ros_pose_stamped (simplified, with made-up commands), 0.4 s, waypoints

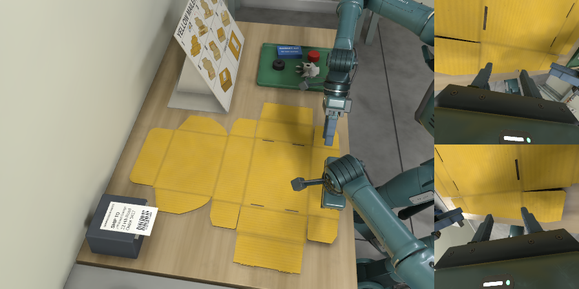R 353 -18 59, 0 48 -88, -1 -88 -48, 60. L 354 168 59, 0 -48 -87, 0 -87 48, 60. Base. Camera 504 871 909, 12 -69 -72, -99 -17 0
right_pose: {position: {x: 0.3533, y: -0.0178, z: 0.0586}, orientation: {x: -0.969, y: 0.006, z: -0.001, w: 0.248}}
right_gripper: {position: 0.0599}
left_pose: {position: {x: 0.3539, y: 0.1685, z: 0.0593}, orientation: {x: 0.968, y: 0.001, z: 0.000, w: 0.250}}
left_gripper: {position: 0.0597}
base: {forward: 0.0000, left: 0.0000, turn_left: 0.000}

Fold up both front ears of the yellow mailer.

right_pose: {position: {x: 0.3506, y: -0.0785, z: 0.0561}, orientation: {x: -0.992, y: 0.017, z: -0.003, w: 0.124}}
left_pose: {position: {x: 0.3586, y: 0.2442, z: 0.0568}, orientation: {x: 0.991, y: -0.010, z: -0.002, w: 0.130}}
